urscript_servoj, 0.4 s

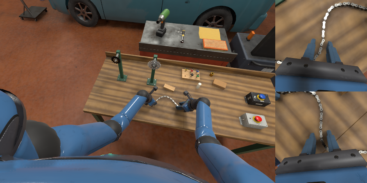R joints 8 23 49 30 -63 102, 597 -188 20, 26 42 -87, 85 -53 0, 34. L joints -17 19 55 16 -48 147, 589 10 19, 36 -33 -87, -67 -74 0, 34. Torso joints 845. Base. Camera 98 16 917, 52 13 -85, 23 -97 0
servoj([0.1408, 0.3927, 0.8628, 0.5316, -1.0925, 1.7755]) # right
rq_move(163) # right
servoj([-0.3021, 0.3320, 0.9545, 0.2788, -0.8340, 2.5706]) # left
rq_move(163) # left
set_torso([0.845])
set_base([0.000, 0.000, 0.0000])

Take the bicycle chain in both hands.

servoj([0.1406, 0.3972, 0.8565, 0.5308, -1.0937, 1.7736]) # right
rq_move(255) # right
servoj([-0.3019, 0.3319, 0.9565, 0.2784, -0.8363, 2.5711]) # left
rq_move(255) # left
set_base([0.000, 0.000, 0.0001])
